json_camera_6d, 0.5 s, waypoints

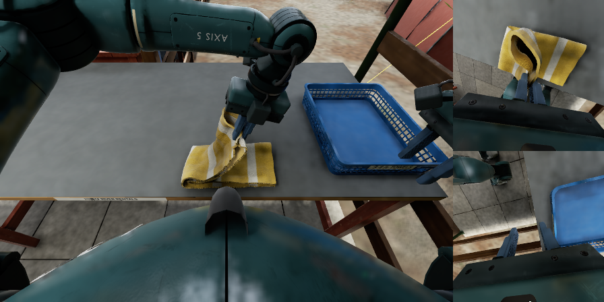R 346 26 336, 0 62 78, -1 -78 62, 45. L 30 -37 422, -28 60 75, 96 17 22, 7. Base. Head 0 52. Camera 1241, 0 -62 -79
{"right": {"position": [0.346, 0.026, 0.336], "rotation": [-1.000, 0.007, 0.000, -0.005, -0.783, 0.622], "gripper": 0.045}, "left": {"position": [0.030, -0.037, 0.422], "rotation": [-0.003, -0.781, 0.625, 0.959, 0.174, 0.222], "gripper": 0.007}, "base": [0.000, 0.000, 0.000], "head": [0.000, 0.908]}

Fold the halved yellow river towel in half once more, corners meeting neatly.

{"right": {"position": [0.347, 0.026, 0.336], "rotation": [-1.000, 0.006, -0.001, -0.005, -0.783, 0.622], "gripper": 0.045}, "left": {"position": [0.062, -0.010, 0.457], "rotation": [-0.006, -0.785, 0.619, 0.941, 0.206, 0.269], "gripper": 0.000}, "base": [0.000, 0.000, 0.000], "head": [0.000, 0.907]}
